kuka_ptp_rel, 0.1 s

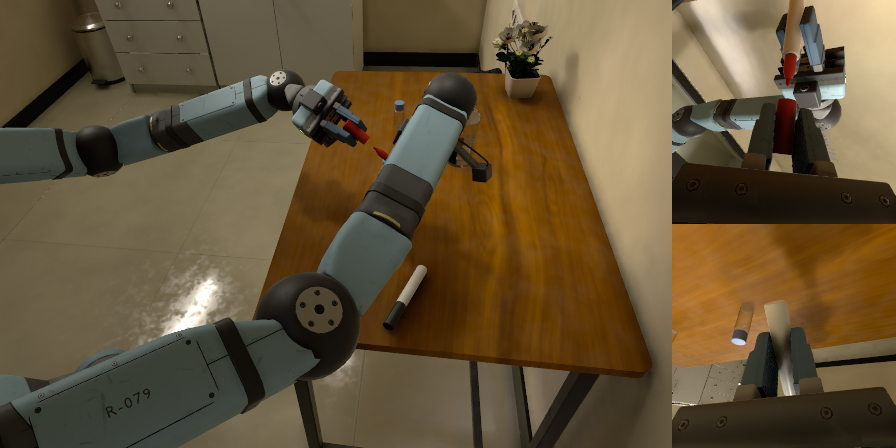R joints 81 6 -65 37 -95 89 -91, 821 -82 125, -4 36 -93, -88 -46 -14, 16. L joints 59 16 -46 67 116 -51 83, 768 10 186, 16 -98 -11, 84 8 54, 19. Torso joints 140. Camera 346 -556 642, 40 60 -69, 80 -59 -5

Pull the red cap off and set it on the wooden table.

R: PTP_REL {A1 0.05, A2 -0.11, A3 -0.38, A4 -0.10, A5 -0.41, A6 -0.17, A7 -0.28}
R: GRIP(0.0)
L: PTP_REL {A1 0.18, A2 0.24, A3 -0.40, A4 0.01, A5 -0.25, A6 -0.16, A7 0.63}
L: GRIP(0.3)
